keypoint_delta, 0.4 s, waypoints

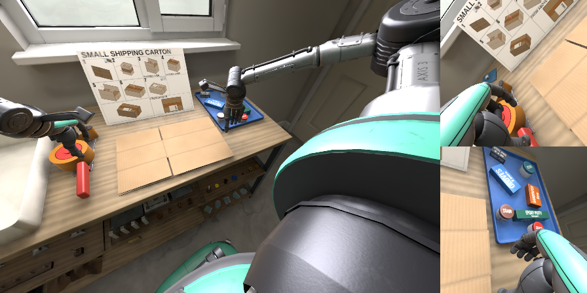R 71 404 479, 0 97 -22, 23 22 95, 60, tips 15 9 124, 21 84 126, 4 85 125, -12 85 122, -27 84 110. L -385 367 288, -9 99 -6, 32 -3 -95, 30, tips 20 -18 125, 21 -84 125, 5 -40 64, -9 -37 59, -21 -37 55. Base. Head -39 42. Camera 497, 7 75 66, 100 -9 0

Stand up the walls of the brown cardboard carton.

R500500500501501504499499496t500500500i500500500m500500500r500500500l500503499 L495540497499499505502499496t500499500i500500500m500500500r500500500l501500500 B500500500
